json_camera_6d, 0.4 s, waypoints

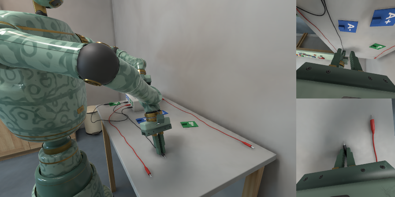R 49 200 608, 20 98 1, -88 18 -44, 9. L -28 -16 872, 13 91 -39, 99 -8 14, 28. Base. Camera 400, -3 -95 -32
{"right": {"position": [0.049, 0.200, 0.608], "rotation": [0.431, -0.076, -0.899, -0.881, 0.180, -0.438], "gripper": 0.009}, "left": {"position": [-0.028, -0.016, 0.872], "rotation": [-0.092, 0.403, 0.910, 0.987, -0.084, 0.137], "gripper": 0.028}, "base": [0.000, 0.000, 0.000]}

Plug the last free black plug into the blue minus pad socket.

{"right": {"position": [0.044, 0.177, 0.608], "rotation": [0.471, -0.088, -0.878, -0.855, 0.202, -0.478], "gripper": 0.000}, "left": {"position": [-0.026, -0.010, 0.874], "rotation": [-0.092, 0.403, 0.910, 0.987, -0.084, 0.137], "gripper": 0.028}, "base": [0.000, 0.000, 0.000]}
